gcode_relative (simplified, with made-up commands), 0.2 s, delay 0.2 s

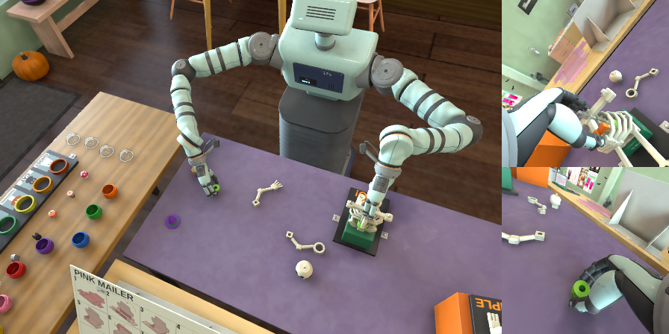R 607 -222 15, -14 31 -94, 92 39 -1, 32, tips 12 16 105, 18 62 106, 4 60 105. L 591 297 206, 0 6 -100, -100 2 0, 45, tips 13 -8 105, 18 -65 106, 3 -65 106. Base. Camera 1125 230 1098, -49 -28 -82, -40 91 -7

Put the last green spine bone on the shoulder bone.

T1 G91 G1 X0.0 Y0.0 Z0.0 A0.0 B0.0 C0.0 S29.1
T1 M100 (thumb) 0.6 3.4 0.0
T1 M100 (index) 0.2 -2.7 0.3
T1 M100 (middle) 0.1 -3.4 -0.3
T2 G91 G1 X0.0 Y0.0 Z0.0 A0.0 B0.0 C0.0 S30.3
